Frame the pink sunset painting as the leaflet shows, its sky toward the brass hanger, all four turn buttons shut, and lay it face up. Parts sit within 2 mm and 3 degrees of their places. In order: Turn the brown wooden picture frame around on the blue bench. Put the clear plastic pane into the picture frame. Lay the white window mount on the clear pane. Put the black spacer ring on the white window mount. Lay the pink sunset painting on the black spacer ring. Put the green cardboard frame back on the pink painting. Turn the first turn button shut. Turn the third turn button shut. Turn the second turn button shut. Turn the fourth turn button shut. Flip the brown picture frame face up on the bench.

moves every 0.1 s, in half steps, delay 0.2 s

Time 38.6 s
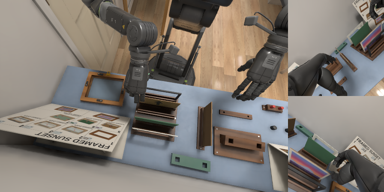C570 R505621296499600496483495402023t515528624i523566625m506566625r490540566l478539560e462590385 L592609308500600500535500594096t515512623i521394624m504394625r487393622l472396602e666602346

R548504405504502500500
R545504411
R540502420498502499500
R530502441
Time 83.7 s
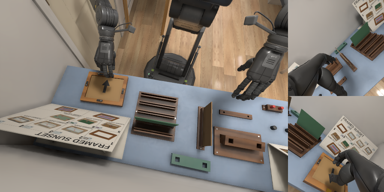C570 R469634335498598480486480403033t515523624i524571625m506571625r490540566l479539560e441593442 L592609309500600500535500594096t515512623i521394624m504394625r487393622l472396602e666602346

R578448456509502500500t500499500i500500501m500500501r500500501l500500501
R574462441510500498500t500505499i500499499m500498499r500500499l500500499
R568478427508500497500t500501500i500498500m500499500r500500499l500499500
R563492420507502499500t500503500m500498500l500500499
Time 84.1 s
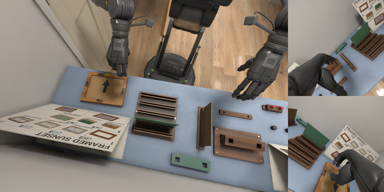C570 R488621326498599488485488402026t515526624i524568625m506568625r490540566l479539560e448600417 L592609308500600500535500594096t515512623i521394624m504394625r487393622l472396602e666602346

R560500416507502499500t501506499i499496500m500496499r500500498l500500498e557500396
R557502417507500499500t500499500i500500501m500500501r500500501l500500501e557492408
R556504416507500499500i500501500m500501500l500500501e564490413
R557504414505502498500t499496501e568486418
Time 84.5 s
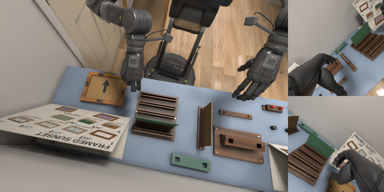C570 R500621310499600494484494402018t516531623i523564625m506564625r490540564l479539558e457601399 L592609308500600500535500594096t515512623i521394624m504394625r487393622l472396602e666602346

R557504412505502498500
R556504416504502500500
R551504425
R545502433498500499500
